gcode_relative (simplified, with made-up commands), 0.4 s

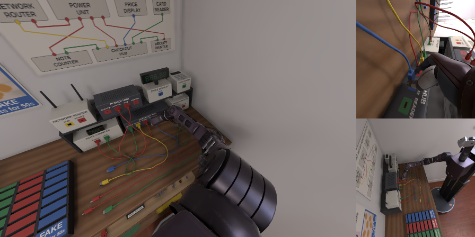R 556 -396 46, 66 -24 -71, 33 94 -1, 9, tips 15 24 104, 13 53 106, 6 38 53, -9 36 46, -18 35 43. Base. Head -52 45. Camera 100 -67 622, 44 -56 -71, -79 -61 0

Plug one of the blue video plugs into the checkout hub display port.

G91 G1 X12.4 Y-4.1 Z0.8 A0.0 B1.3 C1.8 S0.0
